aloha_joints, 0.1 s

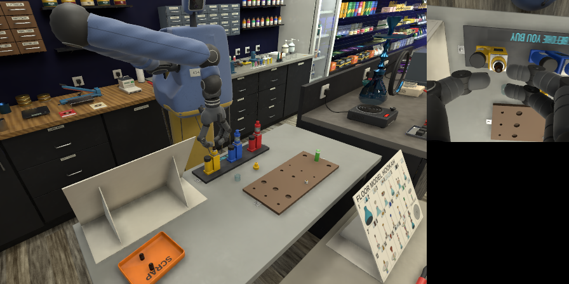R joints 117 39 -115 130 -71 11 76, 580 -164 147, 0 0 -100, -23 97 0, 20, tips 0 -22 159, 15 20 160, -15 20 160. Torso joints 688. Base. Camera 1379 -538 640, -80 37 -48, 44 89 -5
[2.035, 0.678, -2.005, 2.276, -1.244, 0.188, 1.322, 0.13, 0.000, -0.022, 0.159, 0.015, 0.020, 0.160, -0.015, 0.020, 0.160, 0.688, 0.000, 0.000, 0.000]

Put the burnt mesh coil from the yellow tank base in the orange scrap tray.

[2.007, 0.668, -2.019, 2.270, -1.236, 0.155, 1.327, 0.13, 0.000, -0.022, 0.159, 0.015, 0.020, 0.160, -0.015, 0.021, 0.161, 0.688, 0.000, 0.000, 0.000]
